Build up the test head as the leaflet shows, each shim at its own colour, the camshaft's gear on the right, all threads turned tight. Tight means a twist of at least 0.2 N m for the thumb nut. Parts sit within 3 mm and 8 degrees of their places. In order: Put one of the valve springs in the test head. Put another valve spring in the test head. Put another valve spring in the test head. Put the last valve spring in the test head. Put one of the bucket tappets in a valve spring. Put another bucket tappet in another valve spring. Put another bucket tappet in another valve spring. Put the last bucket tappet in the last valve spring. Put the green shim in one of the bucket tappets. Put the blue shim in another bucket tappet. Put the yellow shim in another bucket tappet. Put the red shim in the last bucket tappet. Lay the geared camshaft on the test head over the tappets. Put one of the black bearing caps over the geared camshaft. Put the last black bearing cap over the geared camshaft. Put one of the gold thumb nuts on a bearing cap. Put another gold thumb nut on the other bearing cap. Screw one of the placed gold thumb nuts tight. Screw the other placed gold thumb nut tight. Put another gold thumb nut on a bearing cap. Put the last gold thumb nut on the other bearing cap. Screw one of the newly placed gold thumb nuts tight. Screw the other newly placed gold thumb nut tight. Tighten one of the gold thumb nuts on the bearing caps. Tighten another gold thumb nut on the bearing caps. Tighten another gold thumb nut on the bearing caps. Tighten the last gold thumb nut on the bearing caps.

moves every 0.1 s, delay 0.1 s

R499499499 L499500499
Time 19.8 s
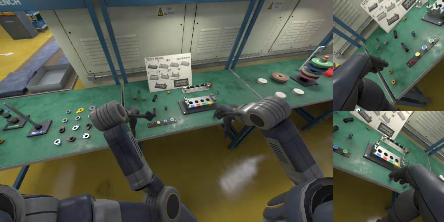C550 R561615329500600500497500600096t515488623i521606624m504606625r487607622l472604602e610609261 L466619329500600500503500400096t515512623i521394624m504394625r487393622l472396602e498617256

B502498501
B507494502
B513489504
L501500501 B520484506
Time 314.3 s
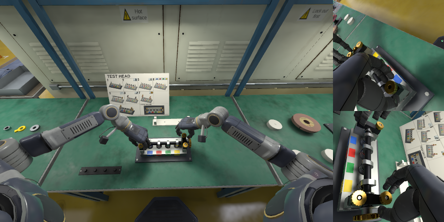C550 R526650335501600500404501527032t515523624i524570625m507570625r490540566l478539559e607600280 L468650319499600500400499509032t516477625i524430625m506430625r490460566l479461560e386588271

R499498499500455501500 L500499498500455499500e490510467
R499499499500456501500 L500500498500456499500e502534463
R500500499500456500500 L501500499500456500500e511544465
R500499499500455500500 L501499500500456500500
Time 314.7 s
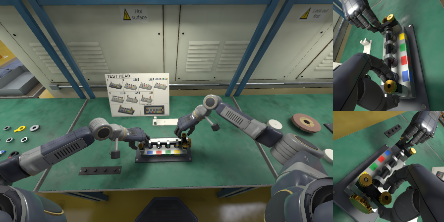C550 R525650335500600500408500461032t515523624i524570625m507570625r490540566l478539559e598595294 L468650318500600500416500446032t516477625i524430625m506430625r490460566l479461560e386599256

R500499499500453500500 L500499500500454500500
R500500499500451500500 L500500500501450501500
R500500499501448500500e460483529 L499500500501447501500
R501500499501446500500 L500499500500445501500
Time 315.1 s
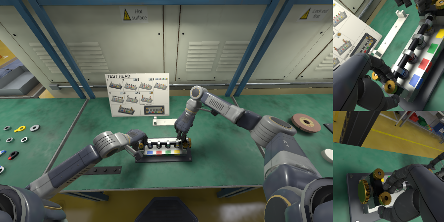C550 R525650335500600500448500415032t515523624i524570625m507570625r490540566l478539559e587591304 L469650318501600500463500407032t515477625i524430625m506430625r490460566l479461560e396614248

R501499499500458500500t500505500i500495500m500496500 L500500499499457501500t500495500i500505500m500504500
R500499499499479500500 L500501497499478501500
R500500499500494500500t500505500i500495500m500496500 Lt499495500i500505500m500504500
R500500499t500503499m500499500 Lt499496500i500503500m500504500
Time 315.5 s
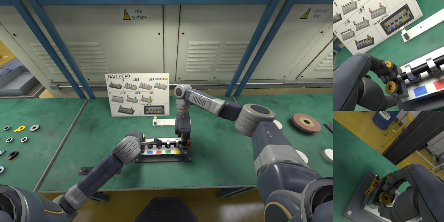C550 R525650335500600499505499400024t515527624i524566625m507566625r490540566l478539559e574586311 L468650319501600500522500402024t516473625i524434625m506433625r490460566l479461560e416629248

R500500499500514500500t501516496i499493498m499494498r500501498l501500499e508501497 L500501499500514501500t500489497i499505499m500504499r500500499l500500499
R500500499500536500500t503529489i498486495m499488495r500500497l501500497 L500501499500535501500t502479493i498510497m500508497r500500497l500500497
R500500499500549500500t504533486i498484494m499485494e536513480 L499501499500549501500t502476491i498511496m500509496
R500500498500553500500t505529488i498485495m500488495r500500497l501500497 L499501499500554500500t501476491i499512496m500510496r500500497l501500497
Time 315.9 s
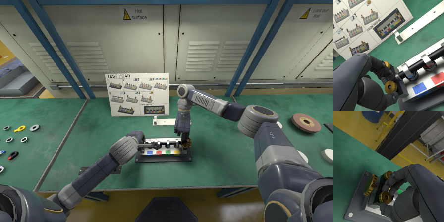C550 R525650335500600500471500404018t513531624i524564625m506563624r490540563l479539557e583589307 L469650318499600500489500401018t516470624i523437625m506436624r490460564l479461558e401619248

R500499498500552500500t506526490m500489496r500500497 L499500499500552499500t501476491r500500497
R500499498500548500500t506523491i497488496m500491496r500500497l500500498e535517467 L499500499500548499500t500477492r500500497l501499498
R500499498500545501500t506519493i498491497m499493497r500500497l500500498 L499500499500546500500t500480493i498510497m499509497r500500497l500500498e476449530
R500499498500545501500t505515496i498493498m499495498l500500498 L499500500500545500500t499482494i498509497m500508497r500500497l500500498
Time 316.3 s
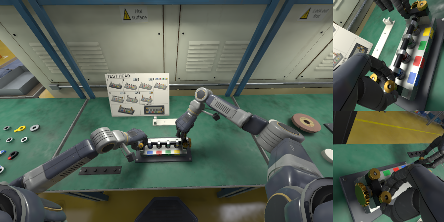C550 R526650335501600500414501449018t513531624i524563625m506563624r491540560l479539555e599596294 L468650318499600500424499435017t517469624i524437625m506436624r490460561l479460555e385596257

R500499498500545500500t504513496m500496499r499501498l500501498e524513466 L500500500500544499500t499484495i498508498m500507498l500500498
R500500498501545500500t504512497r499501498 L500500500500545499500t499486496i499507498r500499498l500499498
R500500498501547500500i499493498m500496499l500501499e511521464 L500500500500548499500t499486496m500506498
R500500498500549500500t504514496i499492498m500495498r500501499l500501499e502526465 L500500500500550500500t499488496i499506498m500505498r500499499l500499499
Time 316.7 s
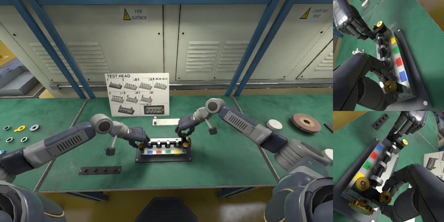C550 R526650335501600500400501505019t514530624i523564625m506564624r490541558l479540552e606600283 L468650318499600500401499487018t516469624i524437625m506436625r490460558l479460553e385589267

R500500498500550500500t504515496 L501500500500550500500t499489497r500499499l500499499
R499500498500549500500i499491498r500501499l500501499 L501500499499550500500
R499500499501551500500r500501499 L501500499499552500500t499486496i499507498m500506498r499499499
R499500499501554500500r500501499 L501499499500554500500t499484495r499499499e537488543
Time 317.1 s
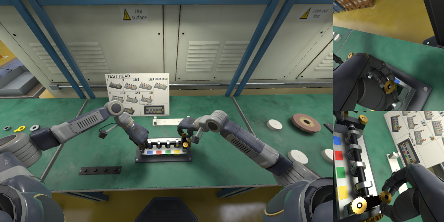C550 R526650335500600499436501577019t514530624i524564625m506563624r490542556l478541551e602615268 L468650319499600500423499564019t516470624i524437625m506436624r490459557l478459551e398588289

R499499499501555499500 L501499499500555500500r500498499
R499499499500553499500t503511497i498494498m500497499r500501500 L501500499499553500500t499487496i499505498m500505498e540487534
R499500499500535499500t501505499i499498499m500499500 L501500499499535500500t500495499i500502500m500502500r500501500
Rt500499500i500501500m500501500r500499500 L501499498t500501500i500499500m500499500
